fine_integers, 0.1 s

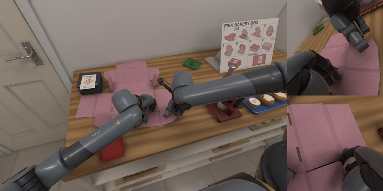R 442 -248 881, -19 44 -88, 37 -80 -48, 27, tips 17 16 107, 27 76 109, 6 43 74, -13 40 67. L 489 -155 884, 5 -8 -100, -58 81 -10, 37, tips 17 -20 123, 26 -73 125, 6 -73 124, -15 -74 121. Base. Head -17 47. Camera 127 -24 1419, 65 -19 -73, -29 -96 0
44168,-24846,88094,-25894,-5708,1331,2678,1683,1648,10725,2665,7611,10903,560,4341,7437,-1311,4036,6692,48855,-15510,88363,-9452,29654,-1496,3660,1670,-2015,12340,2591,-7307,12471,560,-7341,12448,-1499,-7383,12113,0,0,0,-2902,8240

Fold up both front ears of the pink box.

44168,-25297,89063,-26085,-5733,1351,2727,1673,1626,10716,2655,7601,10896,560,4441,7528,-1313,4035,6701,48710,-15079,89449,-8645,29813,-1764,3604,1660,-2012,12335,2586,-7354,12481,560,-7359,12466,-1534,-7373,12114,1,0,-2,-2885,8243
